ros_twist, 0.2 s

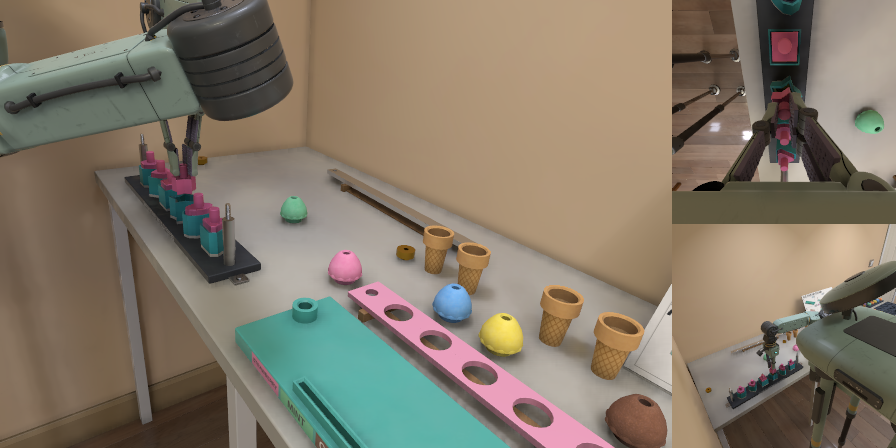R 514 94 118, -1 0 -100, 100 0 -1, 13. Base. Camera 265 -695 370, 55 73 -41, 81 -58 6

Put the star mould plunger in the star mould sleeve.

twist: {linear: {x: -0.001, y: 0.002, z: -0.058}, angular: {x: 0.00, y: 0.00, z: -0.02}}
gripper: {position: 0.000}
cmd_vel: {linear: {x: 0.000, y: 0.000}, angular: {z: 0.00}}
